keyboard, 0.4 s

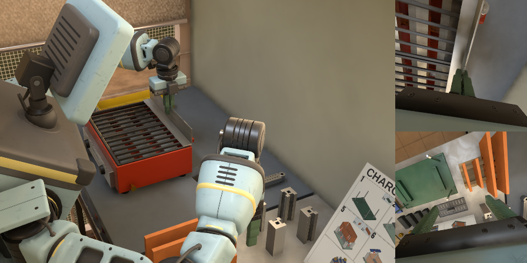R 89 702 777, 0 100 0, -37 0 93, 110. L -90 787 1408, 1 100 0, 89 -1 45, 3. Base. Camera 943, 0 53 85, 100 0 0

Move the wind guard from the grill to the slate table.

L> d4 r50 w2 x2
